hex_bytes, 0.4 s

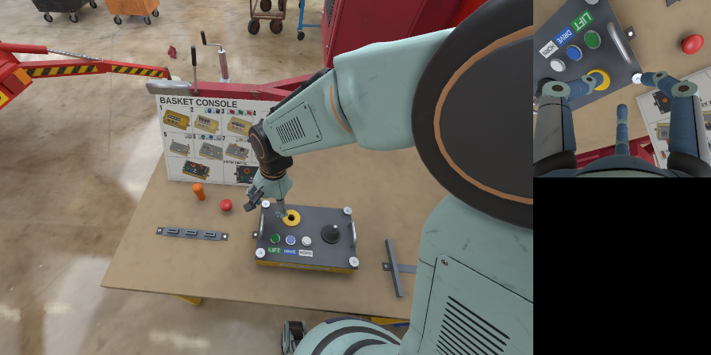R 16 555 304, 1 100 1, -42 0 91, 60, tips 0 -38 146, 33 19 146, -33 19 146. Base. Camera 701, 0 82 57, 100 0 0

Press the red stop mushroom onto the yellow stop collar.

BF3BD796380E7FE80194D800800800800800800800800800800800800
